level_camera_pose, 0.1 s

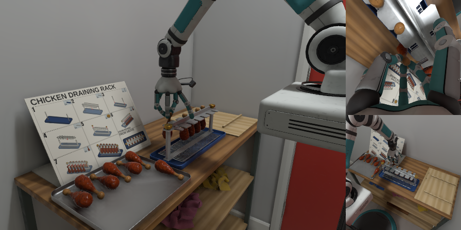R -14 292 937, 0 100 0, -63 0 -78, 13, tips 0 -15 147, 93 -30 143, 11 15 148, -6 9 145, -93 -31 143. Base. Camera 1234, 1 30 95, 100 -2 0
R497573484500600500437500422013t500500500i500500500m500500500r500500500l500500500 B500500500

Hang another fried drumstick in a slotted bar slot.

R499574485500600501443501418000t500505497m495492495r502500499
